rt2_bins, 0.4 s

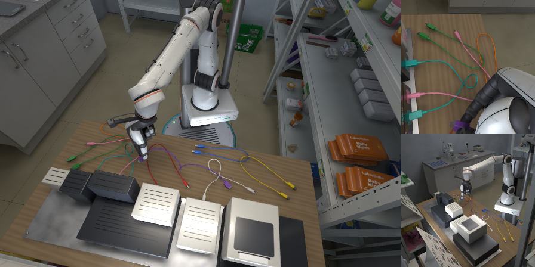R 463 -365 117, 49 3 -87, -79 -40 -46, 0, tips 22 53 176, 23 80 177, 9 64 89, -15 61 79, -31 59 72. Base. Camera 866 -269 810, -54 18 -82, 23 97 5

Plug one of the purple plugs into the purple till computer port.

0 128 117 128 165 91 142 255 128 128 128 128 128 128 128 128 128 128 128 128 128 128 128 128 128 128
